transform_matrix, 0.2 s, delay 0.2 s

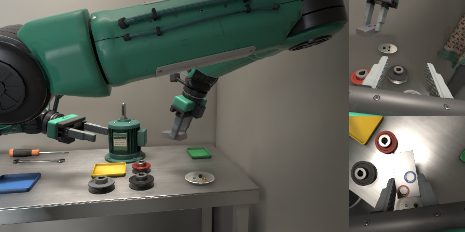R 485 -538 130, 28 29 -92, 71 -71 -1, 36. L 457 -307 144, -38 -91 -17, -92 39 -1, 62. Camera -313 -396 327, 97 -16 -18, -16 -99 0
right matrix: 0.647 0.709 0.279 0.485 0.648 -0.705 0.288 -0.538 0.401 -0.005 -0.916 0.130; gripper: 0.036
left matrix: -0.072 -0.921 -0.382 0.457 -0.151 0.389 -0.909 -0.307 0.986 -0.008 -0.167 0.144; gripper: 0.062

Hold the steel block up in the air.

right matrix: 0.424 0.886 0.187 0.471 0.809 -0.464 0.361 -0.510 0.406 -0.001 -0.914 0.136; gripper: 0.026
left matrix: -0.026 -0.973 -0.228 0.472 -0.139 0.229 -0.963 -0.335 0.990 0.006 -0.141 0.131
